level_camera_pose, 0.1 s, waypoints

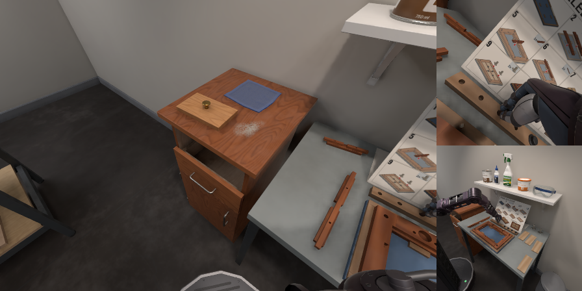R 564 470 188, 0 100 0, 64 0 77, 1, tips 12 30 105, 20 40 105, 5 46 106, -8 34 51, -18 34 46. Base. Camera 515, 0 74 67, 100 0 0
R641617297500600500564500577001t500500500i500500500m500500500r500500500l500500500 B500500500

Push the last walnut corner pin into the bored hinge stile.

R640613297500600500564500577000t501505498i500502500m500496498r500501499l500501499 B500500501
